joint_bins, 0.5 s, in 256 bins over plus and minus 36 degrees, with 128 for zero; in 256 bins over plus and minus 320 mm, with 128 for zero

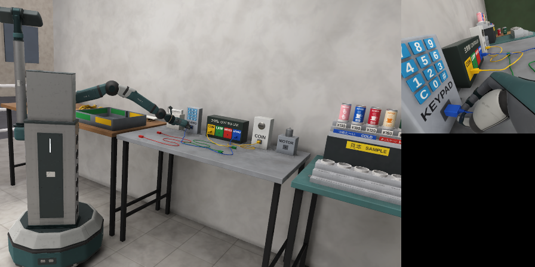R joints 86 61 61 -6 68, 156 -842 847, 60 -58 -55, -69 -72 1, 0, tips 15 37 124, 16 57 126, 6 43 70. Torso joints 485. Base. Camera -1943 -464 1293, 95 -22 -22, -20 -98 9

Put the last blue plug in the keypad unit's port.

130 128 129 127 127 1 128 128 128 127 130 128 128 128 129 128 128 128 128
